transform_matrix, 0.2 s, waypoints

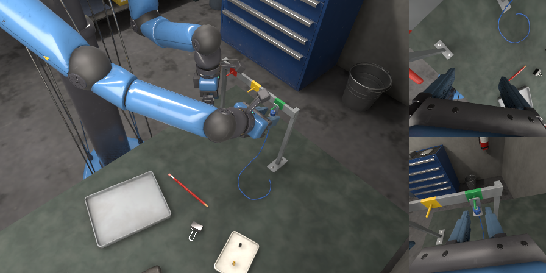R 550 297 235, -5 86 -50, 100 6 0, 34. L 384 229 181, 14 0 -99, 70 -70 10, 94. Camera 894 -196 883, -48 38 -79, 61 79 1
right matrix: -0.026 0.998 -0.054 0.550 0.501 0.059 0.864 0.297 0.865 -0.005 -0.501 0.235; gripper: 0.034
left matrix: 0.697 0.704 0.138 0.384 0.711 -0.703 0.002 0.229 0.098 0.097 -0.990 0.181; gripper: 0.094

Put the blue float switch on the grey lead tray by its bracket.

right matrix: -0.026 0.998 -0.052 0.550 0.500 0.058 0.864 0.310 0.865 -0.003 -0.501 0.234
left matrix: 0.697 0.704 0.138 0.383 0.711 -0.704 0.002 0.229 0.099 0.097 -0.990 0.181
